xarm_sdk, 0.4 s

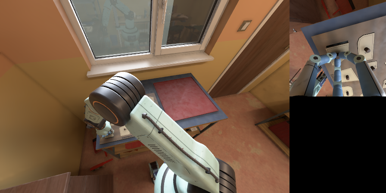R 326 403 41, 2 1 -100, 71 -70 0, 7, tips 0 -12 146, 10 5 145, -9 5 146. Base. Head -13 52. Camera 45 193 754, 61 -14 -78, -22 -98 0
arm.set_servo_cartesian([325.9, 402.7, 40.6, 179.7, -1.1, 45.4])
arm.set_gripper_position(39)
arm.move_thumb(0.0, -12.1, 146.0)
arm.move_index(10.2, 5.4, 145.4)
arm.move_middle(-9.1, 4.6, 146.1)
base.move(0.0, 0.0, 0.0)
head.move(-12.7, 51.6)

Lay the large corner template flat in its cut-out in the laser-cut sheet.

arm.set_servo_cartesian([326.2, 403.6, 34.2, 180.5, 0.6, 44.4])
arm.set_gripper_position(0)
arm.move_thumb(0.0, -0.6, 140.1)
arm.move_index(-3.8, -2.6, 137.4)
arm.move_middle(5.2, -4.7, 136.3)
base.move(-0.1, 0.1, 0.0)
head.move(-12.7, 51.4)
